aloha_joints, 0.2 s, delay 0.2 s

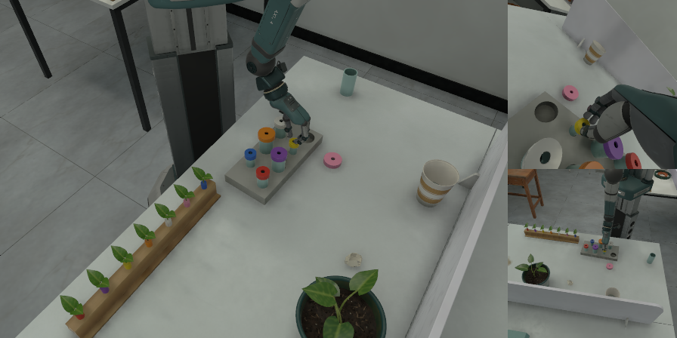R joints -35 74 127 -58 0, 344 216 95, 0 0 -100, 82 57 0, 12, tips 15 33 125, 24 60 126, 7 60 126. Torso joints 858. Base. Camera 1124 -114 938, -62 17 -76, 26 97 0
[-0.607, 1.295, 2.216, -1.016, 0.006, 0.13, 0.015, 0.033, 0.125, 0.024, 0.060, 0.126, 0.007, 0.060, 0.126, 0.858, 0.000, 0.000, 0.000]

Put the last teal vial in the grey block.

[-0.694, 1.260, 2.243, -1.007, 0.005, 0.35, 0.015, 0.017, 0.125, 0.024, 0.077, 0.125, 0.007, 0.077, 0.125, 0.858, 0.000, 0.000, 0.000]
